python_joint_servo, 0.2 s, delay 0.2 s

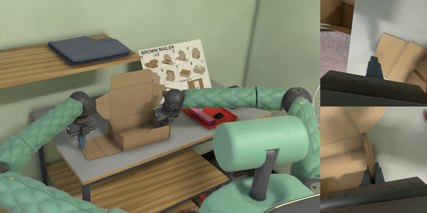R joints 101 36 -101 100 -108 67 -119, 894 -90 37, 48 7 -87, 14 -99 0, 9. L joints 94 49 -90 95 92 -92 62, 834 293 36, 0 0 -100, 27 -96 0, 0. Torso joints 453. Base. Camera -507 529 972, 80 -35 -48, -37 -93 5
right.servo_j([1.755, 0.627, -1.771, 1.744, -1.890, 1.176, -2.069])
right.gripper.move(0.009)
left.servo_j([1.639, 0.855, -1.573, 1.661, 1.613, -1.611, 1.076])
left.gripper.move(0.000)
torso.move(0.453)
base.move(0.000, 0.000, 0.000)

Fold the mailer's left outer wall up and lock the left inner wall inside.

right.gripper.move(0.006)
left.servo_j([1.620, 0.878, -1.574, 1.659, 1.599, -1.598, 0.919])
